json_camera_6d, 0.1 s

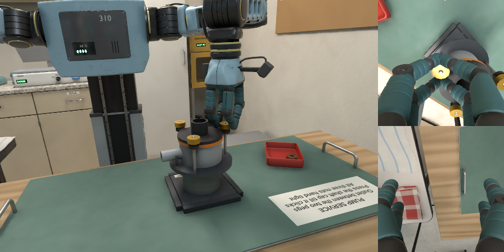R -455 -46 432, 4 94 33, 98 -10 15, 112, tips 19 -66 131, 19 66 131, -19 66 131, -19 -66 131. L 77 -7 518, 5 94 33, -51 30 -80, 0, tips 19 2 128, 19 -4 131, -19 -4 130, -19 3 130. Base. Camera 322, -4 -94 -33
{"right": {"position": [-0.455, -0.046, 0.432], "rotation": [-0.172, -0.318, 0.932, 0.984, -0.095, 0.149], "gripper": 0.112, "thumb": [0.019, -0.066, 0.131], "index": [0.019, 0.066, 0.131], "middle": [-0.019, 0.066, 0.131], "ring": [-0.019, -0.066, 0.131]}, "left": {"position": [0.077, -0.007, 0.518], "rotation": [0.857, 0.132, -0.499, -0.514, 0.305, -0.802], "gripper": 0.000, "thumb": [0.019, 0.002, 0.128], "index": [0.019, -0.004, 0.131], "middle": [-0.019, -0.004, 0.130], "ring": [-0.019, 0.003, 0.130]}, "base": [0.000, 0.000, 0.000]}

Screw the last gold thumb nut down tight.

{"right": {"position": [-0.455, -0.046, 0.432], "rotation": [-0.172, -0.318, 0.932, 0.984, -0.094, 0.149], "gripper": 0.112, "thumb": [0.019, -0.066, 0.131], "index": [0.019, 0.066, 0.131], "middle": [-0.019, 0.066, 0.131], "ring": [-0.019, -0.066, 0.131]}, "left": {"position": [0.078, -0.008, 0.518], "rotation": [0.431, 0.278, -0.859, -0.901, 0.181, -0.394], "gripper": 0.000, "thumb": [0.018, -0.026, 0.107], "index": [0.019, 0.040, 0.086], "middle": [-0.019, 0.038, 0.088], "ring": [-0.019, -0.038, 0.087]}, "base": [0.000, 0.000, -0.001]}
